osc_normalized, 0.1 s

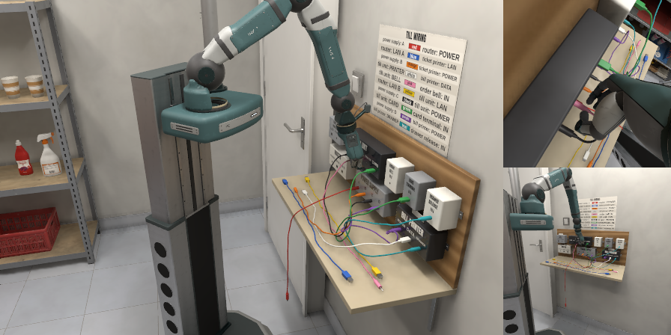R 394 363 1072, -26 58 -77, 59 -54 -60, 9, tips 18 30 106, 18 64 108, 6 43 74. Base. Camera 897 -918 1664, -54 73 -41, 81 58 -3

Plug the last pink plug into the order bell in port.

[-0.046, -0.109, 0.015, 0.000, -0.015, 0.014, 0.81, 0.000, 0.000, 0.000, 0.000, 0.000, 0.000, 0.000, 0.000, 0.000, 0.000, 0.000, 0.000]
